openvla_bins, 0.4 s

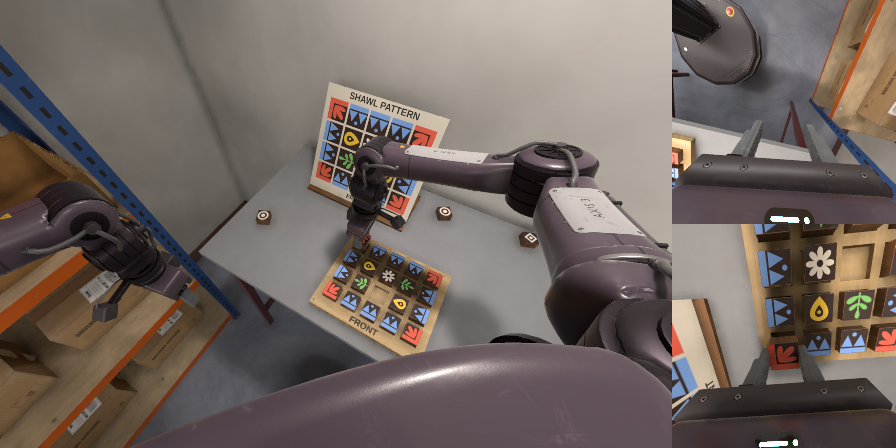R 74 41 776, 0 59 81, -50 70 -51, 39. L -341 155 594, 0 58 81, -94 -28 20, 60. Base. Camera 1517, 0 -58 -81

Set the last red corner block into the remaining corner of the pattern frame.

129 137 139 153 124 132 67 128 128 128 128 128 128 139 128 128 128
